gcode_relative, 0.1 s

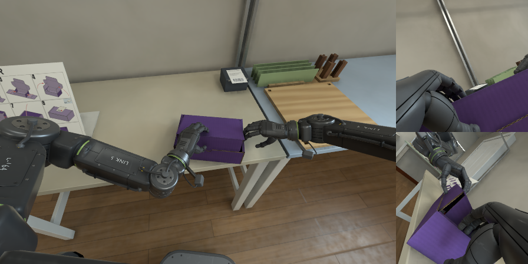R 500 -145 892, 7 51 -85, 10 85 52, 49, tips 13 9 104, 18 69 106, 3 71 105, -10 70 102, -23 72 91. L 466 18 933, 60 -45 -66, -74 1 -68, 42, tips 13 -12 105, 18 -66 105, 4 -68 106, -10 -69 102, -23 -68 92. Base. Head 5 50. Camera 127 7 1378, 63 6 -77, 10 -100 0

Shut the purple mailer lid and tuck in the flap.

T1 G91 G1 X0.0 Y0.0 Z0.0 A0.0 B0.0 C0.0 S33.4
T1 M100 (index) -0.1 0.6 -1.2
T2 G91 G1 X-3.4 Y-0.1 Z-3.5 A-0.1 B5.4 C-0.2 S45.2
T2 M100 (thumb) -0.3 -1.0 0.0
